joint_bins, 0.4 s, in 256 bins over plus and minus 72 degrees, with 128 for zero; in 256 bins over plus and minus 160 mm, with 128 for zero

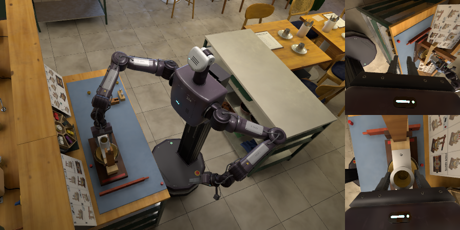R joints 103 37 -110 82 -61 21 -115, 586 -138 212, 9 33 -94, 97 -26 0, 64. L joints 90 128 -103 130 -50 28 -29, 311 350 209, 42 -58 -69, 64 -35 68, 23. Torso joints 737. Base. Camera 866 581 1490, -46 -41 -79, -77 62 13

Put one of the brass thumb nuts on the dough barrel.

139 135 130 132 117 134 125 148 128 128 128 128 128 128 128 54 128 128 128 128
